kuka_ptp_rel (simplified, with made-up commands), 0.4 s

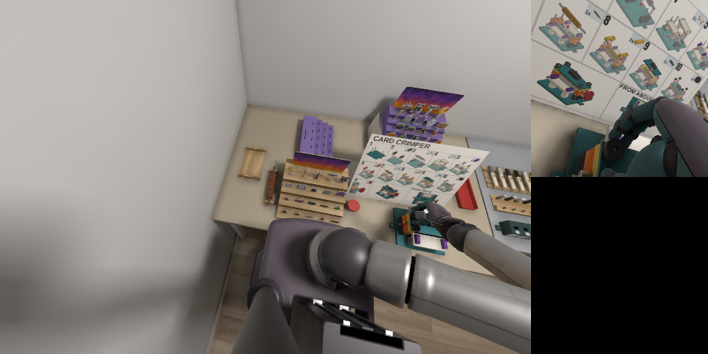R joints 104 61 40 112 -4 -1 -66, 301 -375 114, 1 0 -100, 95 -30 0, 30, tips 16 27 125, 25 72 126, 7 72 127, -10 40 66, -22 39 60. Torso joints 867. Base. Camera 1 164 880, 42 8 -90, 19 -98 0

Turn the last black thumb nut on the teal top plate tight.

PTP_REL {A1 -5.70, A2 -1.49, A3 -1.33, A4 3.33, A5 2.05, A6 -5.38, A7 2.93}
GRIP(25.6)
SET_middle({middle_x -0.9, middle_y -0.7, middle_z -0.2})
SET_base({forward 0.1, left -0.1, turn_left -0.06})
